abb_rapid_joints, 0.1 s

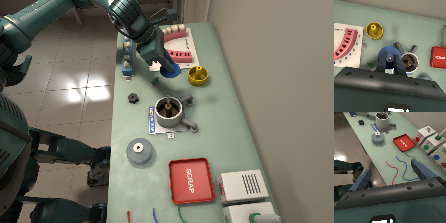R joints -11 44 42 144 -83 90 -39, 315 -258 162, 49 63 -60, 87 -41 28, 110. L joints 94 53 -81 110 -107 83 51, 528 223 174, 49 -4 -87, -9 -100 -1, 20. Torso joints 362. Base. Camera 490 -208 609, 3 51 -86, 100 -9 -2
T_ROB_R: MoveAbsJ [-11.0,43.5,42.3,143.6,-83.0,90.0,-38.5], vmax, fine, tool0;
T_ROB_R: g_MoveTo 110.0;
T_ROB_L: MoveAbsJ [94.1,53.4,-80.6,109.7,-106.6,82.9,50.8], vmax, fine, tool0;
T_ROB_L: g_MoveTo 19.8;
Set_torso [362.2];
Set_base [0.0,0.0,0.0];

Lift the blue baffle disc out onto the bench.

T_ROB_L: MoveAbsJ [88.9,57.5,-82.6,109.9,-111.7,78.3,52.2], vmax, fine, tool0;
T_ROB_L: g_MoveTo 0.0;
